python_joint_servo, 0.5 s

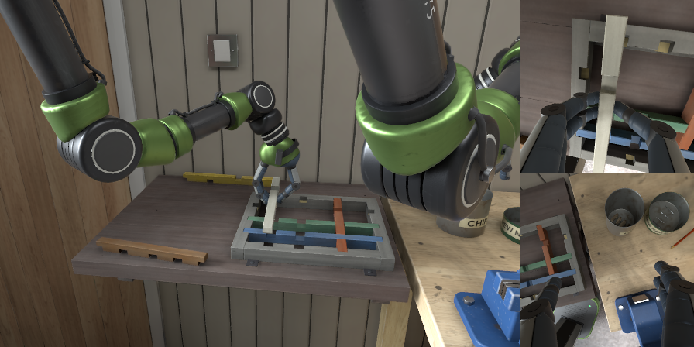R joints 6 29 82 47 -112 71, 664 -186 212, 29 14 -95, 41 -91 -1, 126, tips 0 -75 146, 12 74 147, -12 74 147. L joints -2 9 90 26 -77 127, 559 175 69, -4 10 -99, 60 -80 -11, 13, tips 0 14 143, 12 -16 145, -12 -16 145. Torso joints 762. Base. Camera -79 -365 464, 69 63 -37, 67 -74 -1
right.servo_j([0.110, 0.510, 1.435, 0.828, -1.951, 1.244])
right.gripper.move(0.126)
right.move_thumb(0.000, -0.075, 0.146)
right.move_index(0.012, 0.074, 0.147)
right.move_middle(-0.012, 0.074, 0.147)
left.servo_j([-0.029, 0.165, 1.572, 0.447, -1.343, 2.216])
left.gripper.move(0.013)
left.move_thumb(0.000, 0.014, 0.143)
left.move_index(0.012, -0.016, 0.145)
left.move_middle(-0.012, -0.016, 0.145)
torso.move(0.762)
base.move(0.000, 0.000, 0.000)

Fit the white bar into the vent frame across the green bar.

left.servo_j([-0.050, 0.205, 1.482, 0.418, -1.353, 2.210])
left.gripper.move(0.000)
left.move_thumb(0.000, -0.004, 0.135)
left.move_index(0.012, 0.002, 0.138)
left.move_middle(-0.012, 0.000, 0.139)
